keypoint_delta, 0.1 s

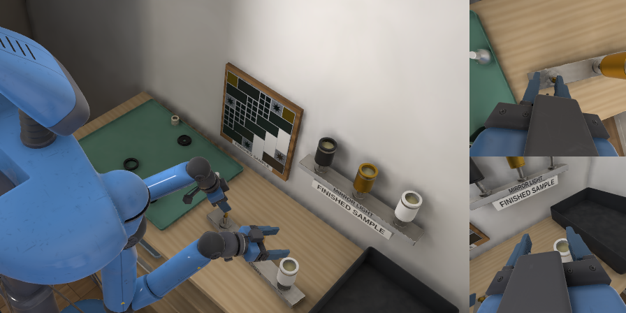R 232 1341 918, 90 32 30, 32 0 -95, 72. L 76 1462 1146, 41 90 12, 29 0 -96, 32. Base. Camera 1573, 5 73 68, 100 -8 0

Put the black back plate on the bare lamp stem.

R500500501 L486501542507503461484502537 B500500500
